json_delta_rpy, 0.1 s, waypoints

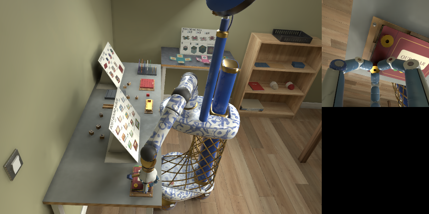R 188 595 38, -1 -1 -100, -2 -100 1, 14, tips 0 -15 132, 12 7 132, -14 7 132. Base. Camera 67 1292 1060, 10 -80 -59, -98 -17 7

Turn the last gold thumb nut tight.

{"arm": {"position": {"x": -0.2, "y": 0.0, "z": 0.8}, "rotation": {"roll": 0.0, "pitch": 0.0, "yaw": -6.0}, "grip": 0.00, "thumb": {"thumb_x": 0.0, "thumb_y": 3.0, "thumb_z": -2.0}, "index": {"index_x": -5.0, "index_y": -1.0, "index_z": -3.0}, "middle": {"middle_x": 4.1, "middle_y": -3.9, "middle_z": -3.0}}}
